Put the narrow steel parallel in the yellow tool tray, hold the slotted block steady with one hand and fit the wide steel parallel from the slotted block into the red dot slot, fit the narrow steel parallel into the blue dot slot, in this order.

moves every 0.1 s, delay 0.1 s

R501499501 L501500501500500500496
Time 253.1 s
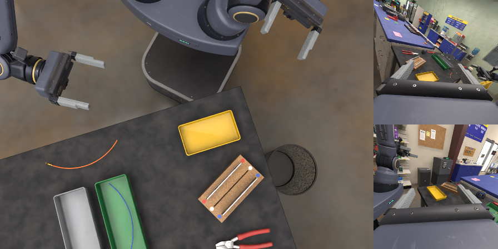C582 R445678301597507476478477405110e403628378 L558666320454507411417460540110e541600354

L499502497501501499500
L497504490502502497485e488500512
R500500501 L493509478504504493500e479500525
L489514466506507489489e478501530
L487517458508508486500e485501525
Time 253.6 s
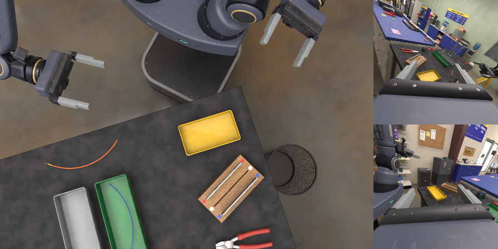C582 R445678301597507476478477405110e403628378 L556669313451514414416465542088e537600359

L488519456509508486489e495500516
L488520455509508485500e504499510
L488520455509508485489e512499504
L488518455508508485500e518499499
L488519454509509485489e526499492
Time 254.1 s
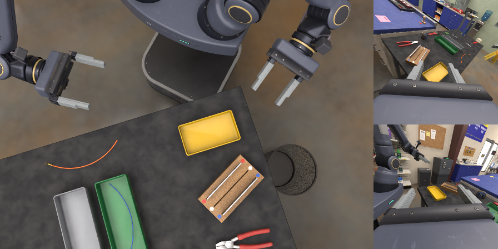C582 R445678301597507476478477405110e402628378 L549679289445540427417479551062e537600366

L488519455509509485500e531500486
L488519455509509485489
L488519455508508485500
L489518457508508486500
L489518460507507487491
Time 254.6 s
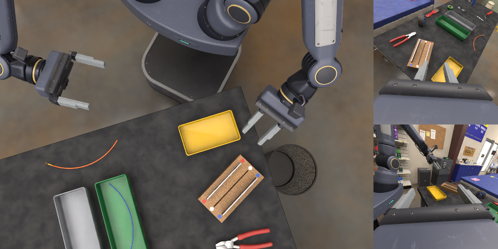C582 R445678301597507476478477405110e403628378 L542689268447563443422491562040e555601358

L490519462505506489500
R500499501 L490521466504505490496
L488528467504504492500
L485536468503503493500
L485537476502502495500
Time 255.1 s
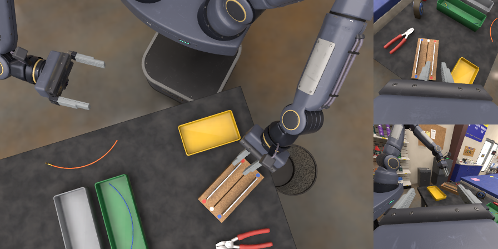C582 R445678301597507476478477405110e403628378 L535702247455578456429499570027e581612337

L486533483
L492521492
L497510498500500500500
hold
hold
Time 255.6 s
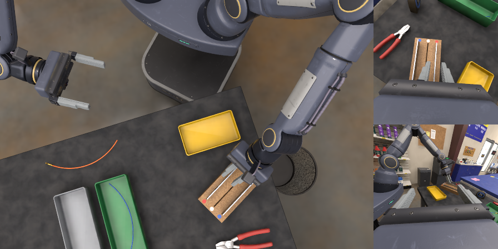C582 R445678301597507476478477405110e403628378 L530714240457580458430500571027e582621322

hold
hold
hold
L501498502
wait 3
L498505499
L496512497
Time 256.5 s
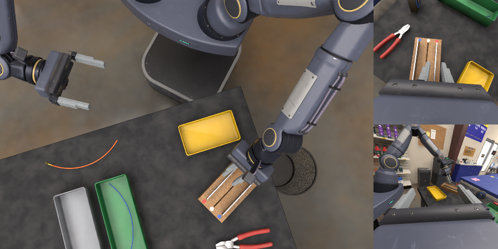C582 R445678301597507476478477405110e403628378 L530714240457580458430500571027e582621322

L494519495
L494522494
L495519496
L497513498
L499506500
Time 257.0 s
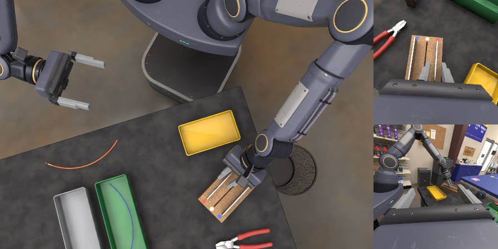C582 R445678301597507476478478405110e403628378 L527724237457580458430500571027e582626314

hold
hold
L500499501500500500473
hold
hold
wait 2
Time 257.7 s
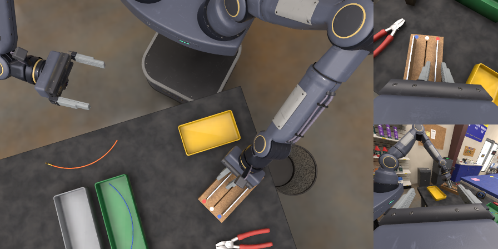C582 R445678301597507476478477405110e403628378 L527725237457580458430500571027e582627313

hold
hold
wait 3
R504501497501501501497 L500496501
R508503492502503501500 L500491501
R515506485503506502488 L500487501
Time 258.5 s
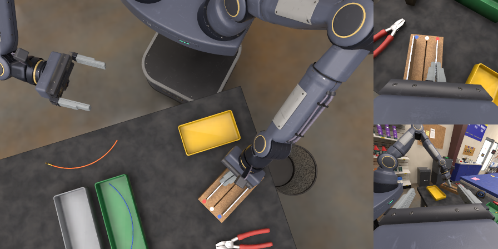C582 R446678300596508475477478405110e403628378 L527725237457580458430500571002e582627313

R521509478504508503478 L500484501
R527512472506510504500 L499477505500501499500
R528513469507511504490 L497474513500503500500
R528513469507512505500 L492478528500506500500
R528513470507512505489 L489488541500509500500
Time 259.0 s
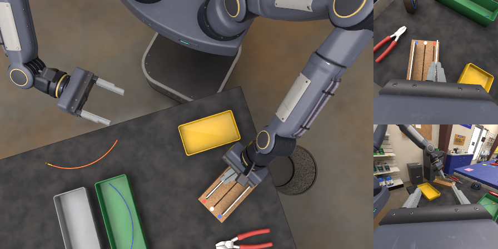C582 R458684286591516461463486408077e407627373 L526715241457580459432500573002e580621319

R528513470507512505500 L487495548500510500500
R528513469507512505491 L487498551500511500500
R526513470506511504500 L486500551500511501500
R522511474505510504497 L487502547500510501500e504494519
R517508482504507503500 L490510539500508500500e507500508
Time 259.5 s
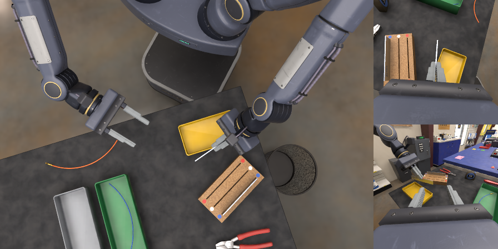C582 R472691270580529447447493416054e416627364 L520713265450580468446500584002e581614333

R511504489502505502500 L493518529500506500500
R504502495501503501500 L495520516500504500500
R501500499 L498515507
L500508503
hold
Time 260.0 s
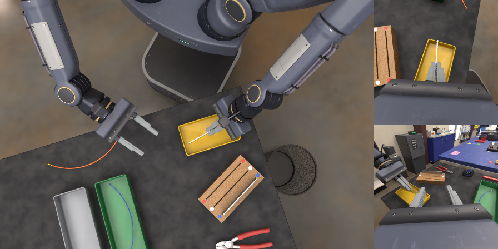C582 R476693265576533443442494419054e419627361 L517721275448580472453500588002e585617331

L500499501500500500500
L500499501
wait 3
R499498502
hold
hold
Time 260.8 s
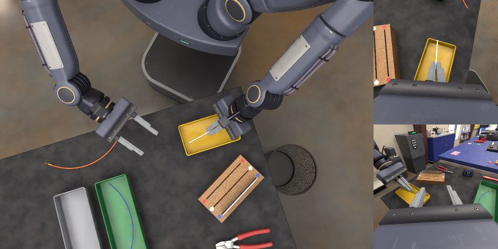C582 R476693265576533443442494419054e419627361 L517722275448580472453500588002e585617331

hold
L500504501
L500509501
L500513502
L500513501
L500510501
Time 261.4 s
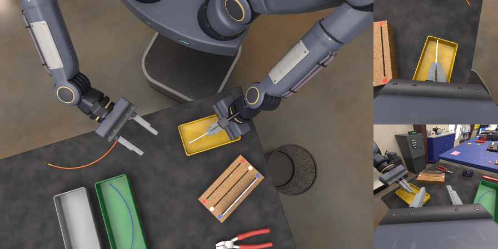C582 R476693265576533443442494419054e419627361 L517726275448580472453500588002e586619328

L500505501
L500503502
L500502502
hold
L500500501
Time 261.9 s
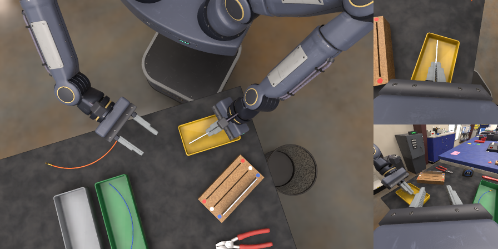C582 R476693265576533443442494419054e419627361 L517729275448580472453500588002e587622324

hold
hold
L500499501
hold
hold
hold
L500499501500500500524
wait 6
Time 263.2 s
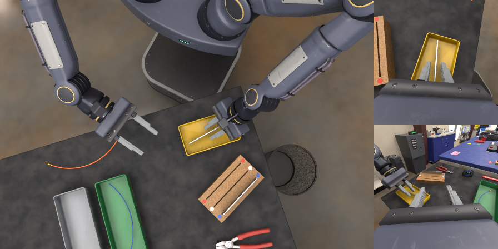C582 R476693265576533443442494419054e419627361 L517729275447580472453500588026e587622324

hold
R502500499500501500496 L500498502
R506502495501502501500 L501494502
R513506487503505502484 L502488502
R521510477505509503500 L504483503
R528514470507511504472 L505476502
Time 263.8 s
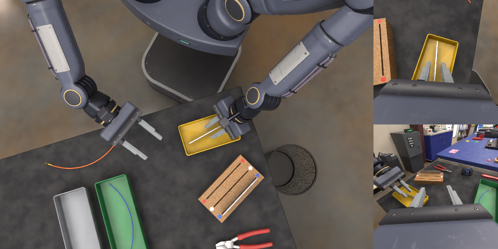C582 R479695261572536441438496422049e422628359 L518726276448580472453500588026e587620327

R531515466508513505500 L507467500500499500500
R531515465508513505487 L510464492500498500500
R532516465508514506500 L515470476500496500500
R530517465507513505494 L520481461500493501500
R529518467506511504500 L523491453499492501500e512512483
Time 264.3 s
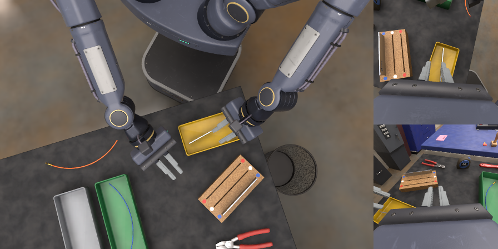C582 R495704242554551433422500437007e443631347 L524711269449580469449500586026e582612339

R524521471505510504494 L524497451499491501500
R522523474504508503500 L525499450499491500500
R518525478502505502500 L524499451499491500500
R514527481501503501500 L523499451499491500500
R511526485 L520502454499492500500
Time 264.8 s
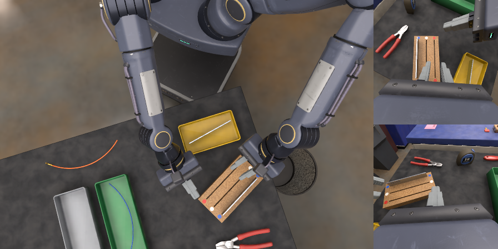C582 R507716227542558431415500448000e470644338 L536710242453580461436500577026e586619328

R508521488 L513511463500493500500
R504513493 L505515477
R501506498 L501511489499498500500
L500504498e504507495
L499500502
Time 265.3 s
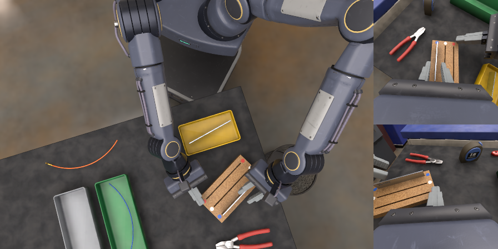C582 R510724222542559431414500449000e475656334 L541715228456579458430500572026e587627317

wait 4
L499499502
hold
hold
hold
R499501502
R499505502
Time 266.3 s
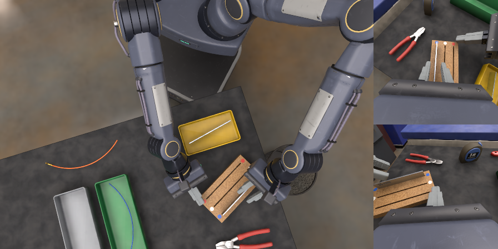C582 R510724222542559430414500449000e474656334 L540715228456579457430500571026e588628317

R498508502
R499507502
R499505502
R500505502
R499505502501500501500
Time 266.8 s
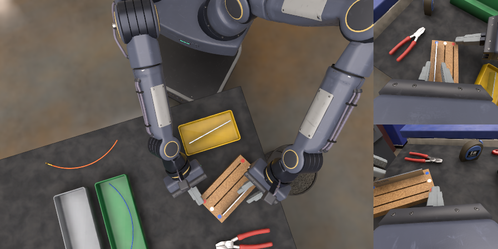C582 R510726223542558430414500449000e473657333 L540715228456579457430500571026e588628317

hold
hold
R500506503 L497504499
L496510497
R499507503 L495517496
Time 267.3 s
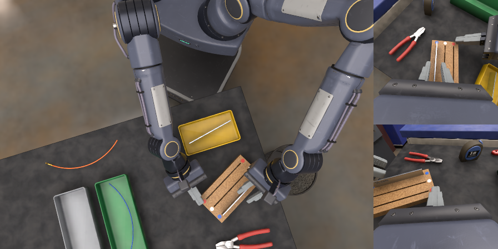C582 R509726222541558430414500449000e474657333 L540716228456579457430500571026e588628316

L495519496
L495517497
L496511498
L498505500
R499507503
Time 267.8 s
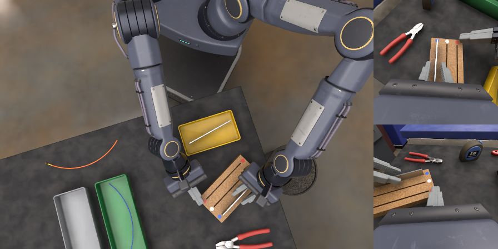C582 R510726222541558430414500449000e473657333 L538725225456579457430500571026e587633310

L500499501
L500499501500500500474
hold
hold
hold
hold
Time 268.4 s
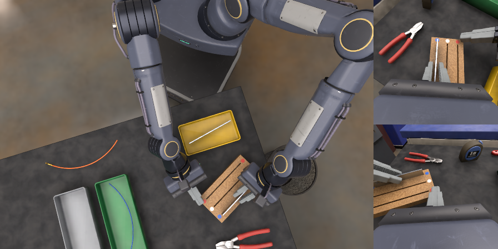C582 R510726222541558430414500449000e473657333 L538725225456579457430500571007e588634310

hold
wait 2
L500495501
L500491501
L500487500
L499485501
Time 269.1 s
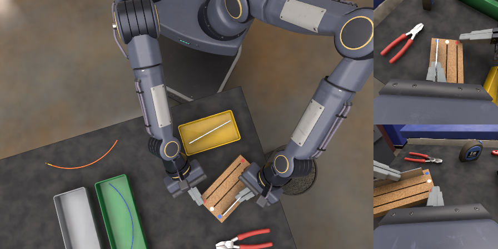C582 R510726222541558430414500449000e473657333 L538724225456579457430500571002e587633311

L494485506
L487487513
L479492521
L475497526
L478501523
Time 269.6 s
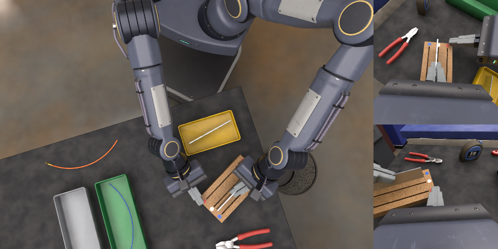C582 R510726222541558430414500449000e473657333 L532718231457579457430500571002e584627314

L485503515
L492505508
L497505503e502504497
L500504501e504505497
R500508503 L500503501e502504498
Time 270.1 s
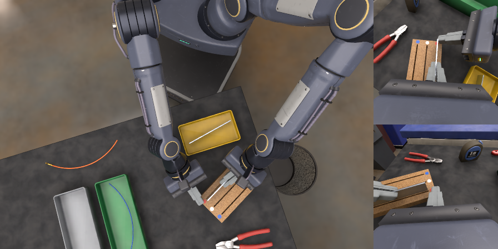C582 R509726222541558430414500449000e473657333 L526720237456579457430500571002e582625315

Le501502499
R499507503
hold
hold
R499508503 L500500501
L500501502
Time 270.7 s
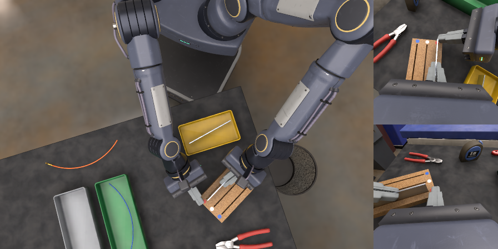C582 R510726222542558430414500449000e473657333 L527721237456579457430500571002e582625315

R499507503 L500502501
hold
R499508503 L500500500
L499499501
R499507503 L499500502
hold
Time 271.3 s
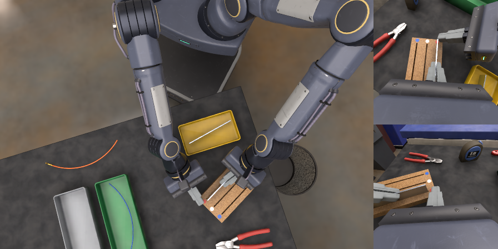C582 R510726222542558430414500449000e473657333 L527722237456579457430500571002e582626314

L499500502
L499499501
L500499501500500500500
L500500500
L500502501
L500503502
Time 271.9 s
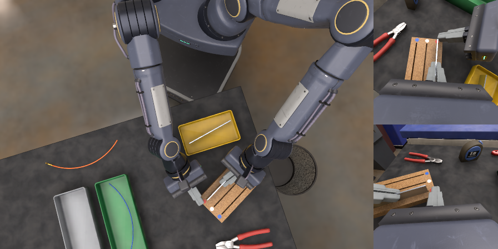C582 R509726222541558430414500449000e473657333 L527723237457579457430500571002e582626314

L500504502
L500505501
L499504501
hold
hold
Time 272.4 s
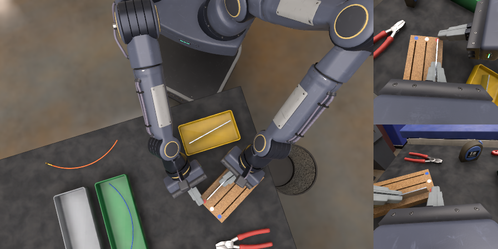C582 R509726222541558430414500449000e473657333 L527725237457579457430500571002e583627313

L500499501
hold
hold
hold
L499499501500500500524
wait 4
L500499501
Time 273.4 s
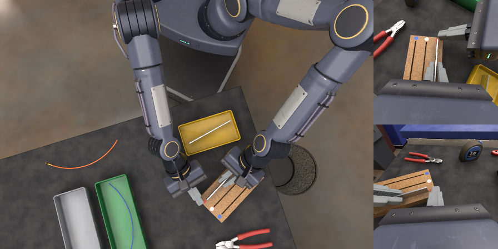C582 R509726222541558430414500449000e473657333 L526725237456579457430500571016e583627313

hold
hold
R499503504 L500497501
R498493507 L501493502
R495478511 L502487504
R490460518 L503480506
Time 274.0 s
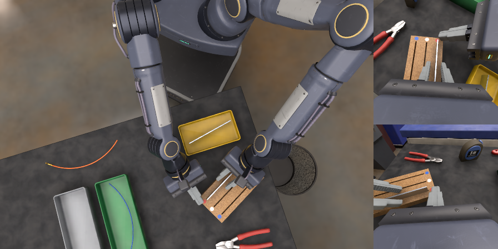C582 R509726223541559430414500449000e474656334 L527724237456579457430500571026e583627314

R483458526500500500522 L503476510
R476467533 L502477518500502500500
R473477536500500500540 L499481529500505500500
R478489530500500500540 L495490540500508500500
R486496520501500500540 L493497547500510500500
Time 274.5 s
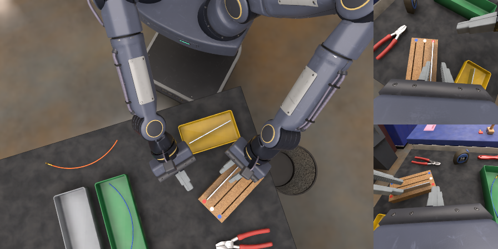C582 R500708236541558430414500449002e463634344 L528714244455579459432500573026e583620324

R494500509501500500539 L492500550500511500500
L492500550500511500500e506492525
L491501550500511500500e505493524
L490505545500510500500e504496517
R499499502 L488513529500507500500e506505499
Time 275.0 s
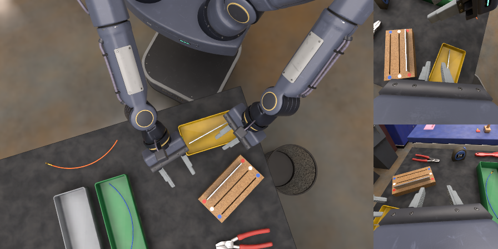C582 R497708241541559430414500449055e458630346 L525713266449579466445500584026e586614338

L488517514
L492513505
L496505502500501500500
hold
hold
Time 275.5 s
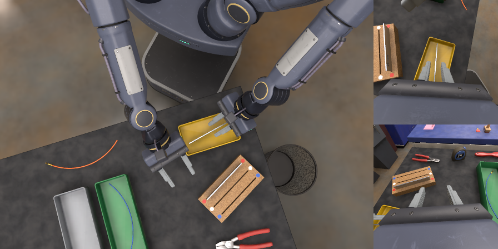C582 R497708241541559431414500449055e458630346 L520720277446579471453500588026e588617335

hold
L498504500
L496511499
L494517497
L494519497
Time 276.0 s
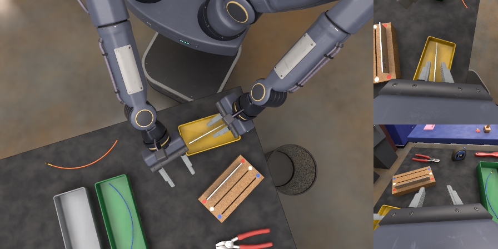C582 R497708241541559430414500449055e458630346 L519723276446579471453500588026e588618332

L495516499
L496512500500500500500
hold
L499501501
hold
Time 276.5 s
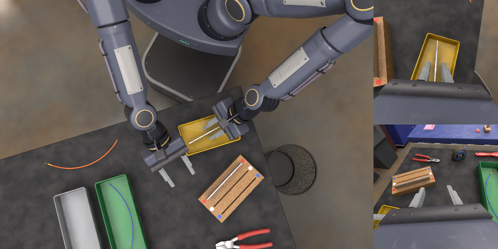C582 R497708241541559430414500449055e458630346 L517729275446579471453500588026e589623324

L500499501500500500474
L500499501
hold
hold
hold
hold
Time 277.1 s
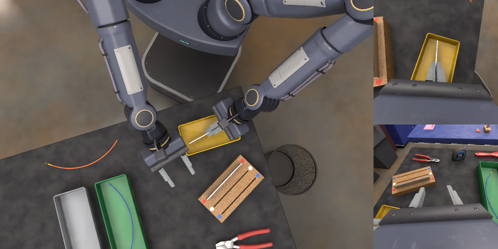C582 R497708241541559430414500449055e458630346 L517729275446579471453500588002e589623324

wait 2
L500494501
L499489501
L499483502
L500478501
L501474498500499500500
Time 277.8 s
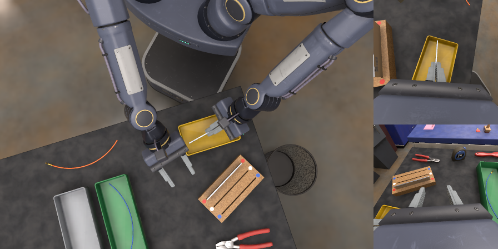C582 R497708241541559431414500449055e458630346 L517726275446579471453500588002e587621327

L503472493
L509474480500497500500
L515480466500494500500e499500500
L518489458500493500500
L520496455500492500500
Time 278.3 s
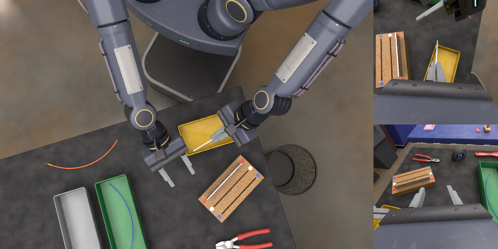C582 R497708241541559430414500449055e458630346 L520714269447579470450500587002e584615334

L520499455499492500500
L520499456499492500500
L520499455499492500500
L519499456499492500500
L519501458499492500500
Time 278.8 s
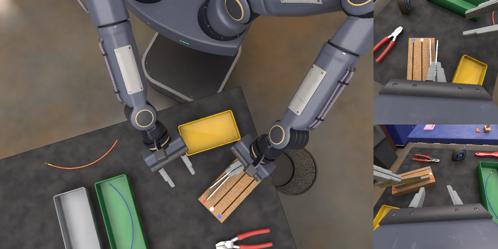C582 R497708241541559430414500449055e458630347 L530713245452579463438500579002e586622324

L517505463500493500500
L512512474500495500500
L505517488e505516485
L501515497
L500510501
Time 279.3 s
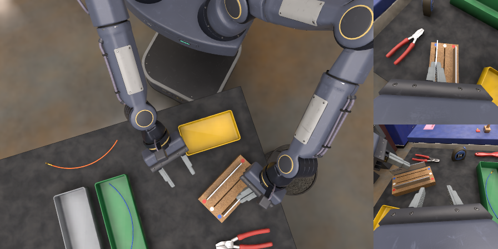C582 R497708241541559430414500449055e458630347 L538718225456579458430499571002e586630313

L500506502
L500504502
L500502501
L500501501
hold
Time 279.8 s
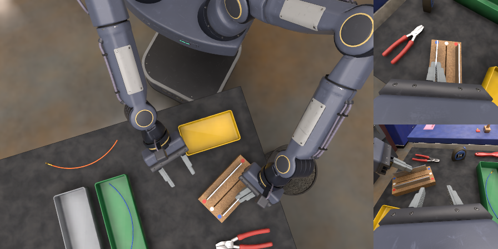C582 R497708241541559430414500449055e458630347 L538722225456579458430499571002e587632312

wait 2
L499499502
L500500502
L500501501
L500501501500499500500
L500500501
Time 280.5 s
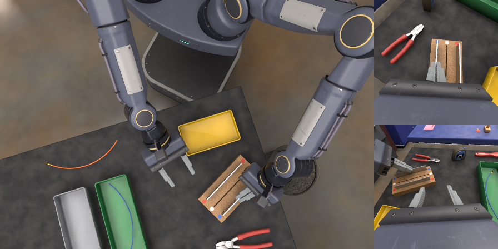C582 R497708241541559430414500449055e458630347 L538723225456579458430499571002e587632311

hold
L499500502
L498500502
hold
L499500501
L500500501
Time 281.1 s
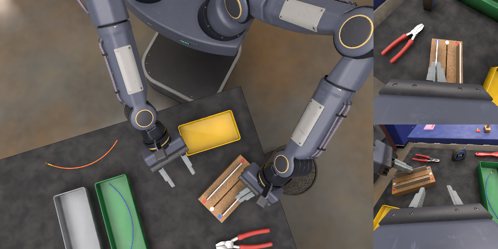C582 R497708241541559430414500449055e458630347 L538723225457579457429500571002e587632311

L500500501
L501501501
L500503501
L500504502
L500504502
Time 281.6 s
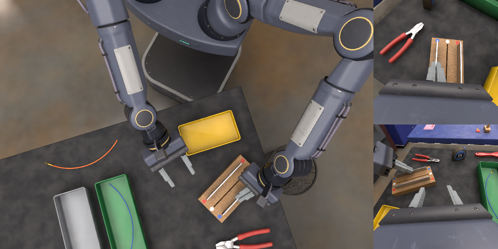C582 R497708241541559430414500449055e458630347 L538725225456579457429499571002e587633311

L500503501
L499501501
hold
hold
L500500501500500500524
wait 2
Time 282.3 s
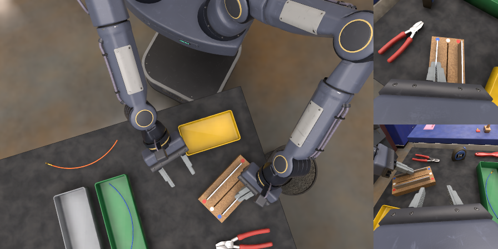C582 R497708241541559430414500449055e458630346 L538726225456579457429499571002e587634310

hold
hold
hold
hold
hold
L500496502
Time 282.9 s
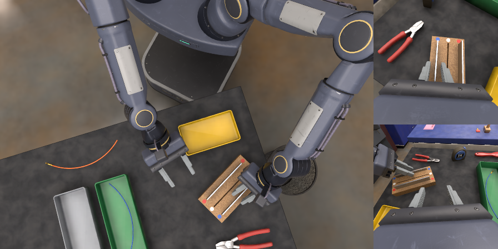C582 R497708241541559430414500449055e458630347 L538726225456579457429499571026e587634310

L501492503
L502486504
L503481505
L503473506499500500503
L504465509
